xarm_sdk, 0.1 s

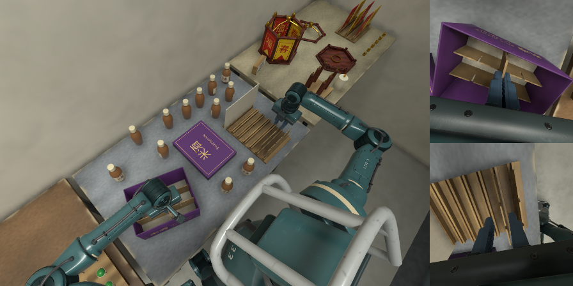R 423 -440 151, 0 1 -100, -98 -21 0, 25. L 355 150 169, 0 0 -100, -3 100 0, 2. Base. Camera 130 135 1008, 38 -29 -88, -54 -84 4
right.set_servo_cartesian([422.6, -440.4, 151.3, 179.8, 0.3, -78.1])
right.set_gripper_position(191)
left.set_servo_cartesian([354.8, 150.5, 169.4, -180.0, 0.1, -178.4])
left.set_gripper_position(13)
base.move(0.0, 0.0, 0.0)

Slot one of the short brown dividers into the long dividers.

right.set_servo_cartesian([421.5, -438.4, 147.3, 179.9, 0.3, -78.1])
left.set_servo_cartesian([354.8, 150.5, 166.4, -180.0, 0.1, -178.3])
left.set_gripper_position(0)
